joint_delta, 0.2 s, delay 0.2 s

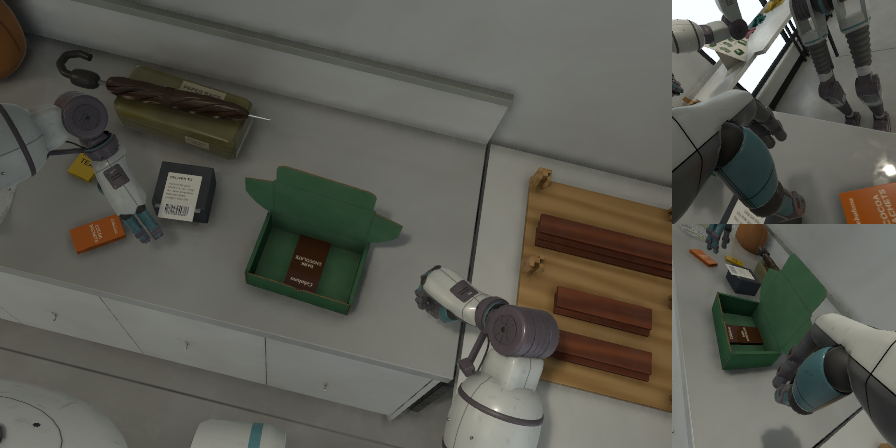R joints -5 34 38 120 74 -89 -40, 424 -490 200, 11 8 -99, 78 61 13, 0, tips 20 50 153, 30 65 155, 6 64 154. L joints 74 42 -82 91 111 -80 -96, 576 120 127, 2 -6 -100, 74 68 -3, 80, tips 21 -8 153, 30 -109 155, 6 -108 154. Torso joints 560. Base. Camera 31 -229 1342, 43 -5 -90, 7 -99 9

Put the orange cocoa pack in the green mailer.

R501501500500500500501500t501502499i500497500m500500500 L516535488451504380334501t500500500i500500500m500501500 B500500500
